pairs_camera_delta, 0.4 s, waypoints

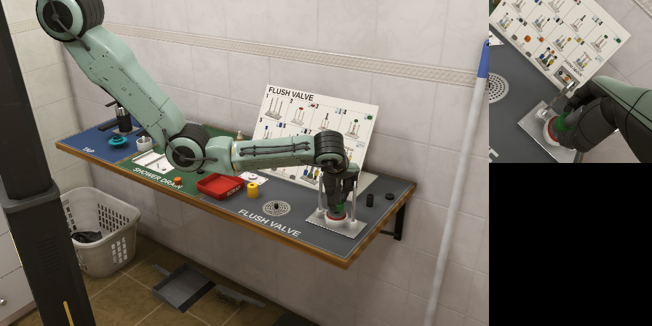R 259 105 1322, 8 87 48, 48 -46 75, 36, tips 20 26 149, 31 82 150, 8 82 150, -14 52 68. Base. Camera 802, -6 -88 -47

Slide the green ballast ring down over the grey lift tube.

position x=+0 y=-1 z=-1 grip=+1 thumb thumb_x=+0 thumb_y=-1 thumb_z=+0 index index_x=+0 index_y=+1 index_z=+0 middle middle_x=+0 middle_y=+1 middle_z=+0 ring ring_x=+0 ring_y=+0 ring_z=+0 | base forward=+0 left=+0 turn_left=+0.0
